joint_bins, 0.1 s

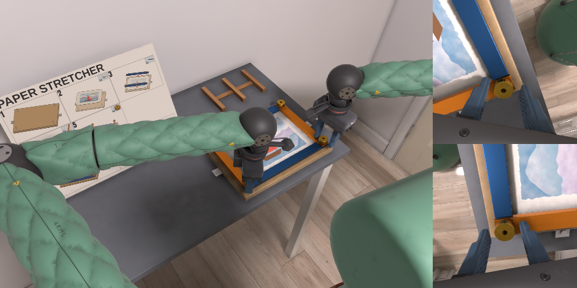R joints 105 75 -113 133 -93 81 -44, 545 -362 849, 0 0 -100, 98 21 0, 41. L joints 88 22 -94 125 -95 88 164, 514 -87 849, 0 1 -100, -87 50 0, 41. Torso joints 563. Base. Camera 69 242 1640, 57 -30 -76, -46 -89 1

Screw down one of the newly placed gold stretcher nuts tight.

128 128 128 128 128 128 128 96 128 128 128 128 128 128 128 96 128 128 128 128
